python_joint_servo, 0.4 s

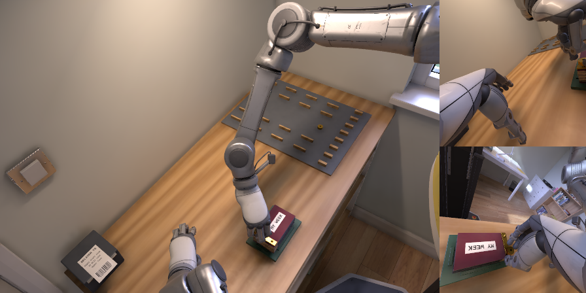R joints 77 34 -121 87 -31 29 72, 459 -24 86, 1 0 -100, -56 83 0, 23, tips 15 31 134, 26 70 135, 7 70 136, -11 43 71. L joints 29 38 -52 93 71 -31 -20, 611 86 66, 5 -33 -94, -53 79 -31, 104, tips 9 10 133, 25 -112 135, 6 -113 135, -11 -113 131. Torso joints 906. Base. Camera 342 416 956, 28 -60 -75, -94 -33 -9
right.servo_j([1.337, 0.588, -2.113, 1.512, -0.537, 0.509, 1.264])
right.gripper.move(0.023)
right.move_thumb(0.015, 0.031, 0.134)
right.move_index(0.026, 0.070, 0.135)
right.move_middle(0.007, 0.070, 0.136)
right.move_ring(-0.011, 0.043, 0.071)
left.servo_j([0.511, 0.659, -0.900, 1.623, 1.233, -0.535, -0.354])
left.gripper.move(0.104)
left.move_thumb(0.009, 0.010, 0.133)
left.move_index(0.025, -0.112, 0.135)
left.move_middle(0.006, -0.113, 0.135)
left.move_ring(-0.011, -0.113, 0.131)
torso.move(0.906)
base.move(0.000, 0.000, 0.000)

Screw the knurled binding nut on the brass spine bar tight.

right.servo_j([1.404, 0.360, -2.130, 1.231, -0.679, 1.057, 0.780])
right.move_thumb(0.016, 0.032, 0.134)
left.servo_j([0.511, 0.659, -0.899, 1.625, 1.233, -0.535, -0.353])
